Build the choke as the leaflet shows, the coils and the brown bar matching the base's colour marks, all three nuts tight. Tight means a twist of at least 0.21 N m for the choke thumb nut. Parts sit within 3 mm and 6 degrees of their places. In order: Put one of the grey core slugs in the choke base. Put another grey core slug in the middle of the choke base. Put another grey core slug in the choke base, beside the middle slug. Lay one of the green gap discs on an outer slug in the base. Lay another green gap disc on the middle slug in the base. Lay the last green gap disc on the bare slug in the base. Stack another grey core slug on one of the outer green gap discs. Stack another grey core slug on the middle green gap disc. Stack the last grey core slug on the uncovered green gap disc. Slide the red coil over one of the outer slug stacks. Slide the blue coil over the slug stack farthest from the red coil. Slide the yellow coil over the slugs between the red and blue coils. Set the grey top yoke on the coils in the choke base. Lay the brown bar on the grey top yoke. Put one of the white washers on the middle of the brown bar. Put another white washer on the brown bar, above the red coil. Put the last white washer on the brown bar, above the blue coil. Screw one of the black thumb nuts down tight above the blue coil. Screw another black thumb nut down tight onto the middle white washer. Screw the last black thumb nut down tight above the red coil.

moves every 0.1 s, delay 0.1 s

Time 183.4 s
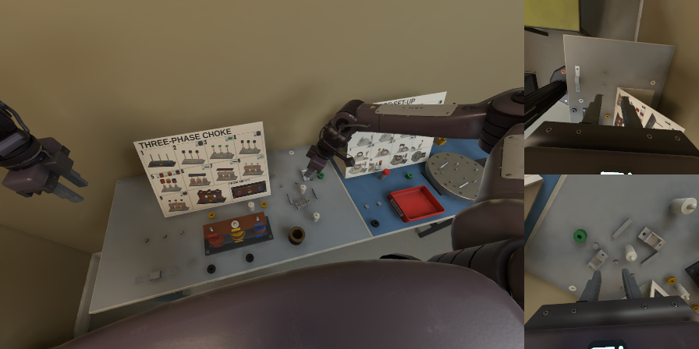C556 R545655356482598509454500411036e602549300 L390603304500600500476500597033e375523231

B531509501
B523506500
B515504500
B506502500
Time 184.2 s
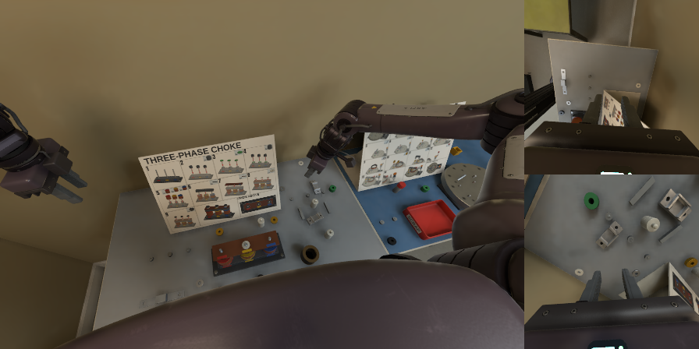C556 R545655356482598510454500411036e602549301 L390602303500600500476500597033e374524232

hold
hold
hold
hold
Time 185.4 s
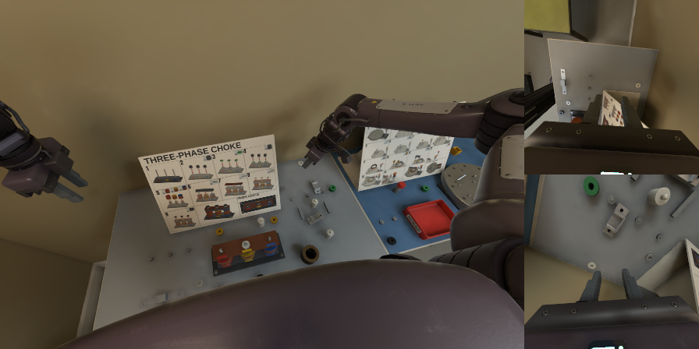C556 R545652366479596517435499424036e601550301 L390603304500600500476500597033e374523232

R499491522504516503500
R499491522504516503500
R499492522504516503500e492500506
R499493521504516502500
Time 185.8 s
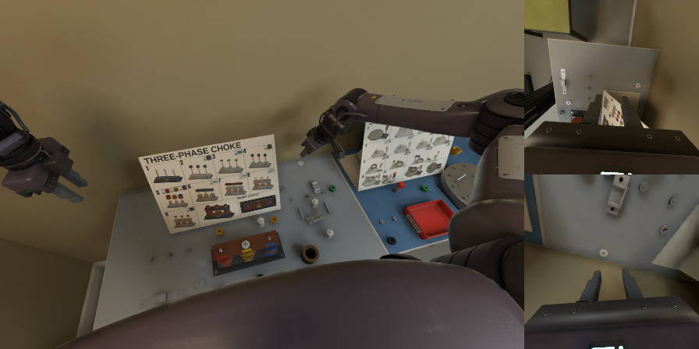C556 R544648376480594528418500443036e600551302 L390603304500600500476500597033e374523232

R500496520504514502500
R500509513503510501500
R501521507502506500500
R501524502
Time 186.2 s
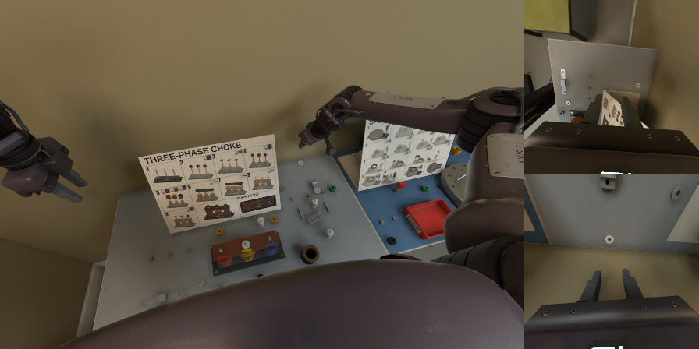C556 R544648385484592536408500461036e596552305 L390602304500600500476500597033e375523232

R501521499
R500512498
hold
hold
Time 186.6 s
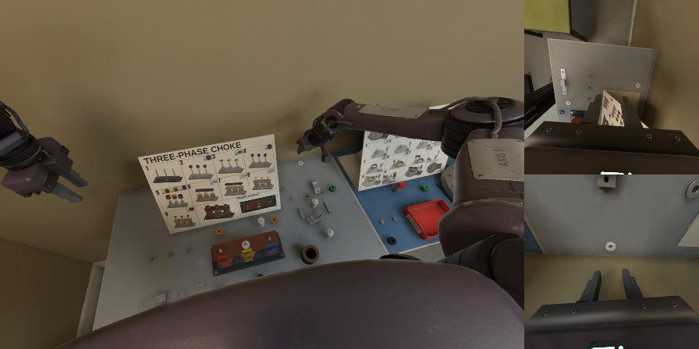C556 R544657385485592537407500463036e594557306 L390602304500600500476500597033e374523232

hold
hold
R501511499
R501524499e488510506
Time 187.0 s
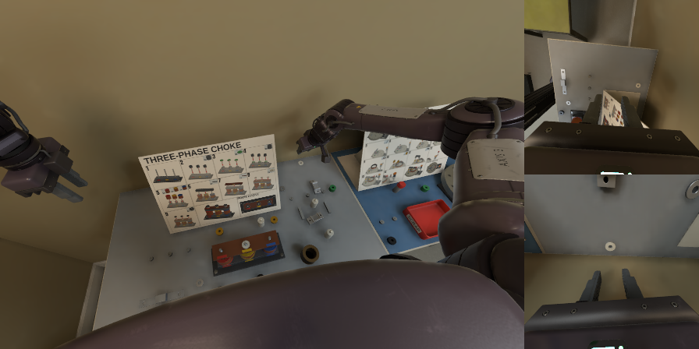C556 R544658386485592537407500463036e594557306 L390602304500600500476500597033e374523232

R500533498
R499535499501500501500
R500529497
R501515498
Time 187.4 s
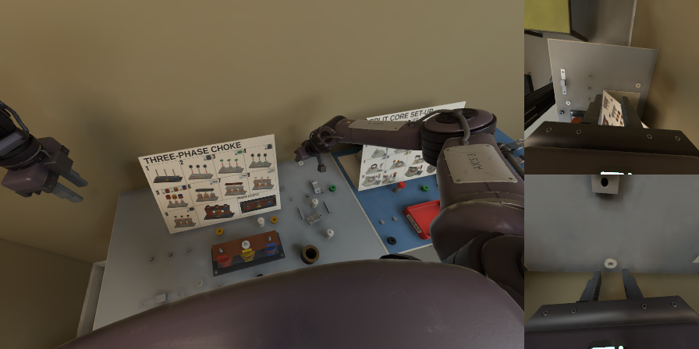C556 R544673385485592537407500463036e589563308 L390602304500600500476500597033e375523232

R501505499
hold
R500499499
hold
R500499499500500500481
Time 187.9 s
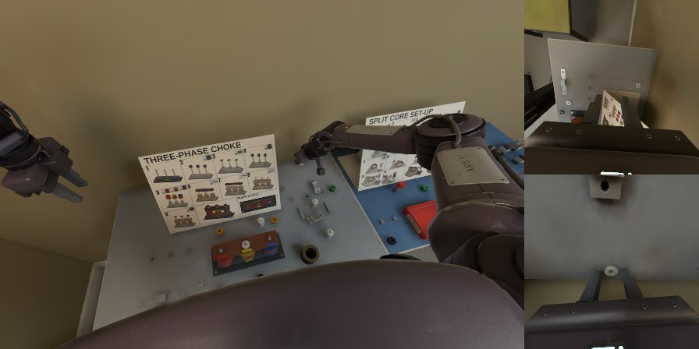C556 R544676385485591538407500463036e588566308 L390602304500600500476500597033e374523232

hold
hold
hold
hold
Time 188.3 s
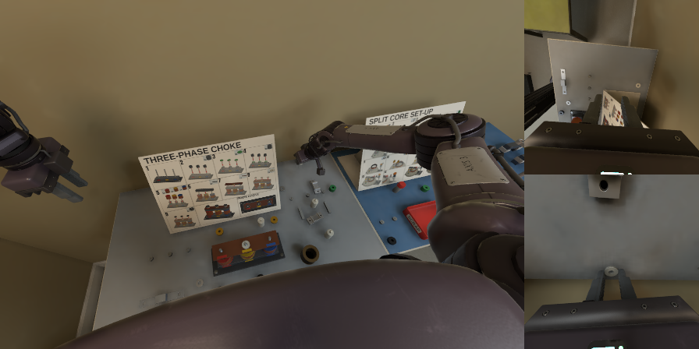C556 R544676385485591538407500463023e588566308 L390602304500600500476500597033e375523232

hold
R501497499500500500493
R501488499500500500504
R500475499
R500462498e509479499
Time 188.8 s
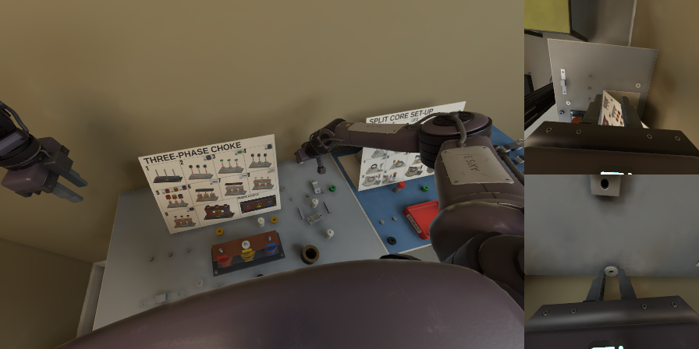C556 R544673385485591538407500463022e589565308 L390602304500600500476500597033e375523232

R501452498e511476498
R500448498e511475496
R497448495500499500500
R489452487500495500500
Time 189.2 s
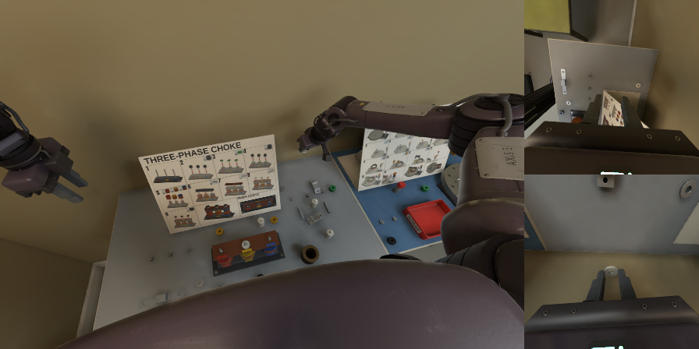C556 R544651385484591538407500462022e595555305 L390603304500600500476500597033e374524232

R482458478500491500500
R476463471499489499500
R473466467499488500500
R472468465500487500500
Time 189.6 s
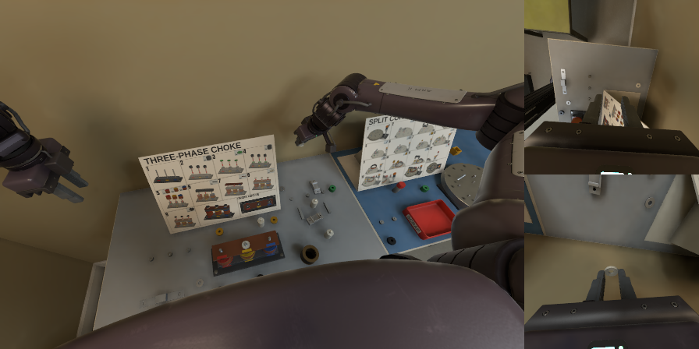C556 R536635376481591536412500452022e601547301 L390603304500600500476500597033e374524232

R472469465500487500500e501487498
R471471465499487500500e497486501
R470474463499486500500
R469486461500485500500
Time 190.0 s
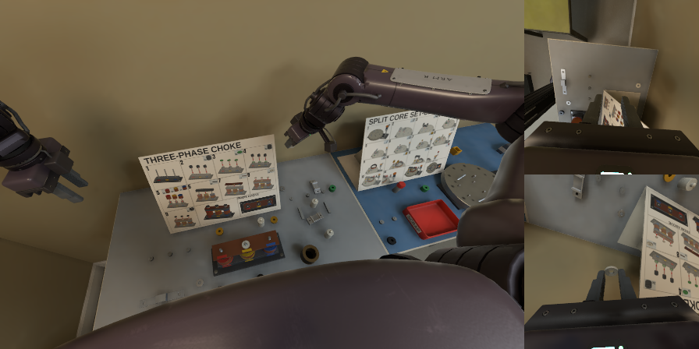C556 R522620360473591531425500434022e603542299 L390603304500600500476500597033e374523232

R468498460500484500500
R467506458499484500500
R466509458499484501500e486500511
R467510458500484501500e484501512
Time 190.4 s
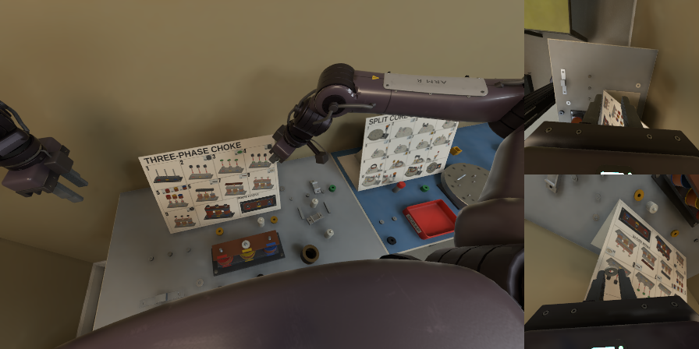C556 R507619342467592523443500418022e600541302 L390603304500600500476500597033e375523232

R468510458500484500500e481503514
R467510458500485500500e476501516
R468510458500485500500
R468510458500484500500
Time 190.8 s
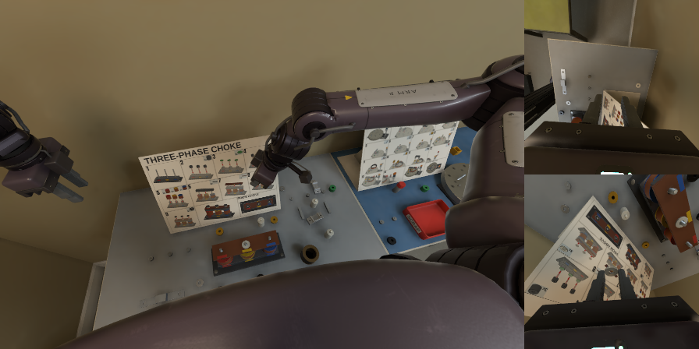C556 R492624323462592515465500406022e592541308 L390603304500600500476500597033e375523232

R468510458500484501500
R468510457500484501500
R469510458500484500500e461505513
R469510458499484500500e457505512
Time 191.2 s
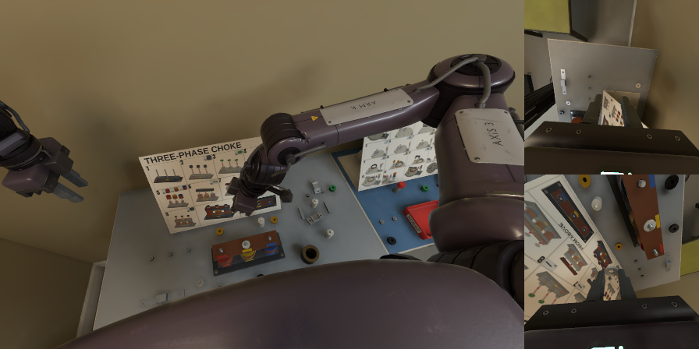C556 R479628307460591506486500401022e578544314 L390603304500600500476500597033e375523232

R469509458499485500500e457508509
R469509458500485501500e456507506
R471510459500485501500
R477507468500488500500
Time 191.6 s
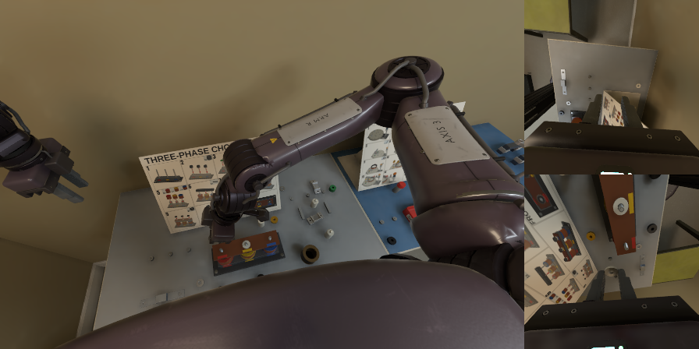C556 R463634286460591495513500401022e559547319 L390603304500600500476500597033e375524232

R485505477500491500500
R493502488
hold
hold
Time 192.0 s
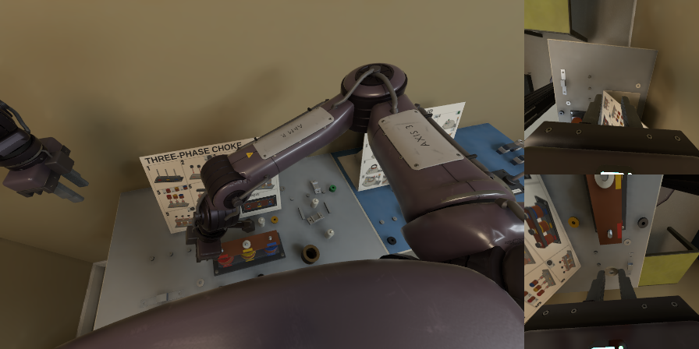C556 R457636278461591490524500403022e547549319 L390603304500600500476500597033e375523232

R502499500
hold
hold
R507502500
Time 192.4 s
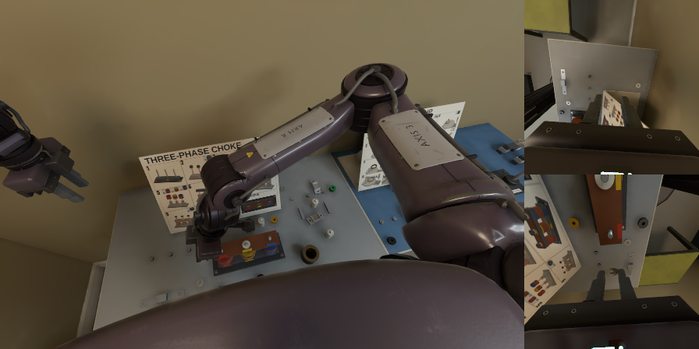C556 R457636278461591490523500403022e547549319 L390603304500600500476500597033e375523232

R514505502
R522508503
R526510503
R521511502e518503500
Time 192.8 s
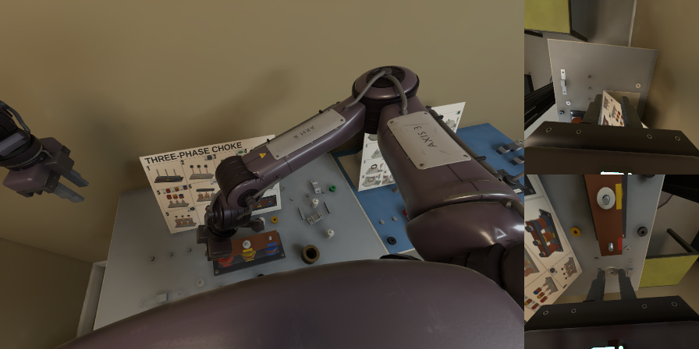C556 R464639280461591490523500403022e553551319 L390603304500600500476500597033e375523232

R513512501
R506510500
R502507500
R501506499
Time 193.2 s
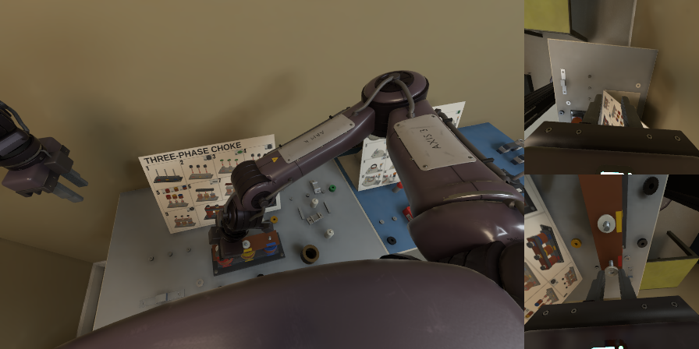C556 R468643280461591490523500403022e558552319 L390603304500600500476500597033e375523232

R502507499
R502510499
R501512500500500500511
R501506500
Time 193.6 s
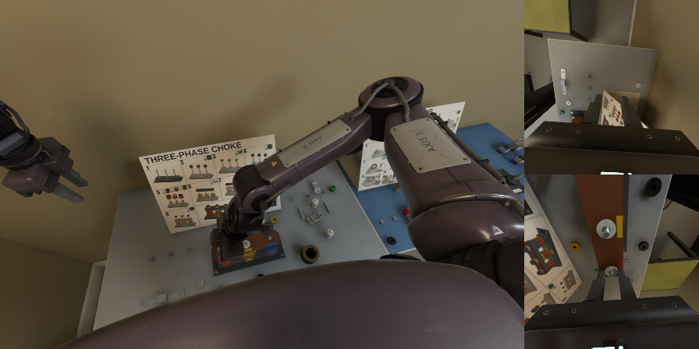C556 R468647280461591490523500403022e558555319 L390603304500600500476500597033e375523232

R501502499
hold
hold
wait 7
R502488499
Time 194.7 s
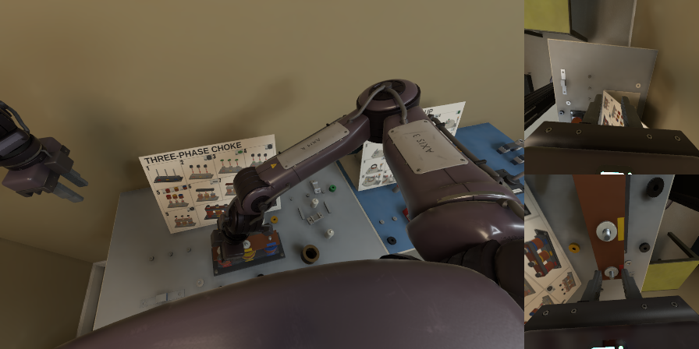C556 R468649280461591490523500403033e558556318 L390603304500600500476500597033e375523232

R504476500
R512467506501500499500e512474500
R521464513501500498500
R532470521501500496500
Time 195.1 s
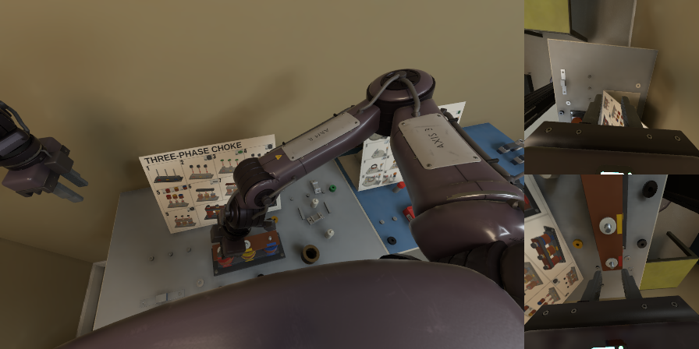C556 R470642281461592490523500403033e561549318 L390603304500600500476500597033e375523232

R540480526501500495500
R543484528501500495500
R543485528501500495500e537483484
R542485528501500494500
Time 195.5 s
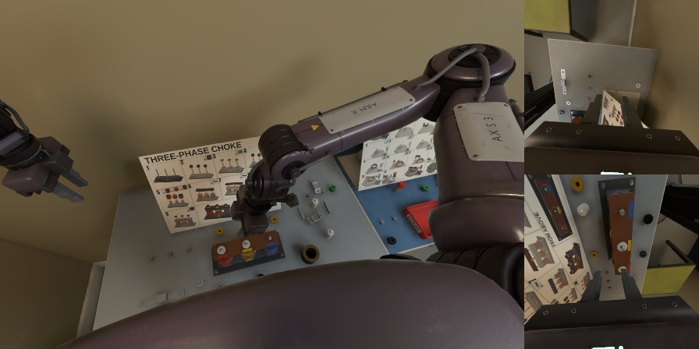C556 R484630291466594492523500403033e578540314 L390602304500600500476500597033e375523232

R542486527501499494500
R542486528502500494500
R543485528502500495500
R543485528501500495500e523493481
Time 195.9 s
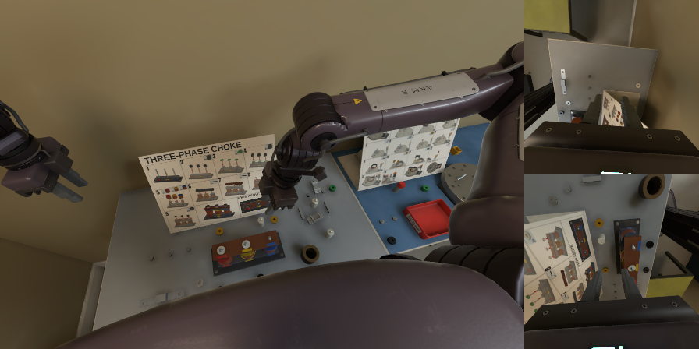C556 R505622305475597494523500403033e593535306 L390602304500600500476500597033e375523232

R543485529501500494500e520492483
R543485529502500494500e516493484
R542485528502500494500e512497487 L501501500500499500503
R542485528501500494500e508493489 L501507505501497498500
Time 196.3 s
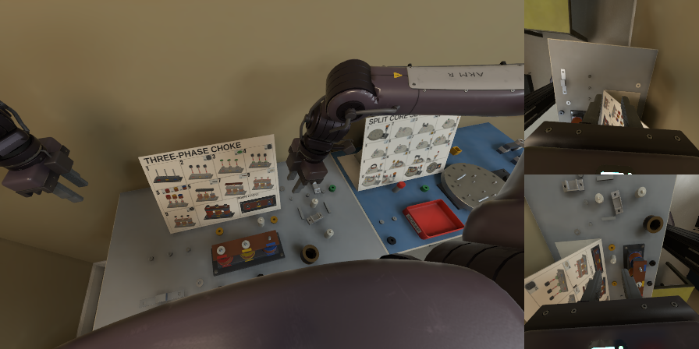C556 R524616318483598496524500403033e604532296 L390603304500600500476500597033e374523232

R542485528501500494500e507488489 L502514512502494495500
R542485529502500494500e504487491 L502522520503490492500
R542484529502500494500e501487493 L503528526504487490500
R542484528502500494500e500490495 L503531528504486490500
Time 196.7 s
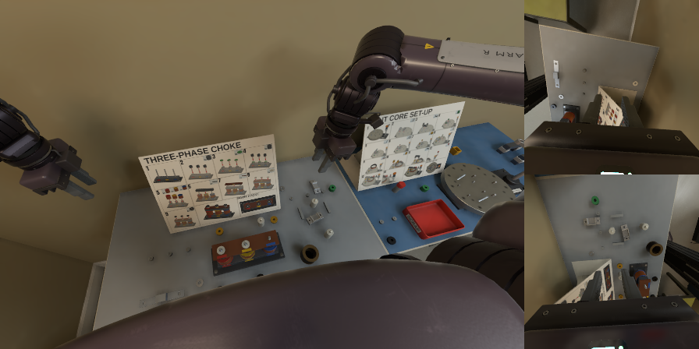C556 R542609331491600498524500403033e608529291 L390609310507600503467500594036e374526236

R540485527501500494500e498492498 L503531529505485490500e498523516
R533488521501500495500e496490500 L503531529506485490500
R523492514e494489501 L503531528507485491500
R512495507501500498500 L504530528508485491500
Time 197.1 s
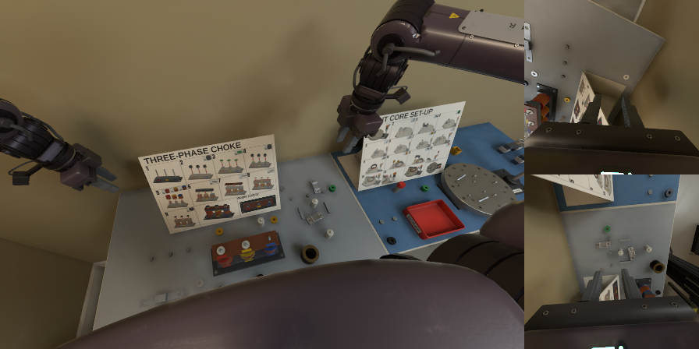C556 R558603342497600499524500403033e609525288 L391621321519598511449501586036e374534242

L506530528508485491500
L509530527509486492500
L511531526509486492500
L510535521507489494500
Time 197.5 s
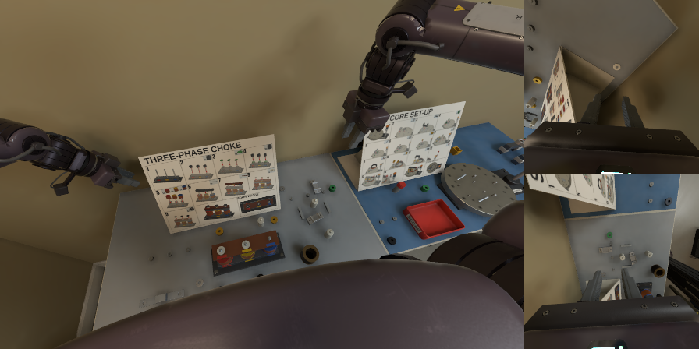C556 R562602345500600500524500403033e608523287 L394637336529591528430500571036e374544245

L507539514505492496500
L504535506
L502526501502499500500
L501513499
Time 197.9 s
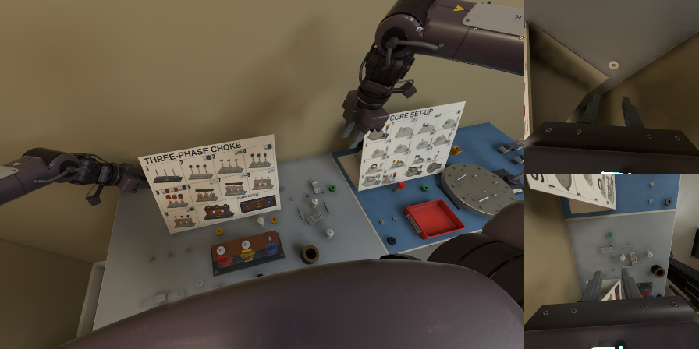C556 R562602345500600500524500403033e608523287 L397652342531587538421501562036e376554249

hold
hold
hold
hold
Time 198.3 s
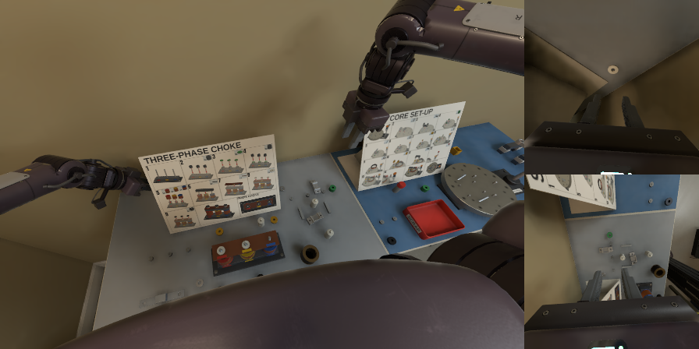C556 R562602345500600500524500403033e608523287 L397657343531587539421500562036e376556250

L500500499
hold
R499500499
hold
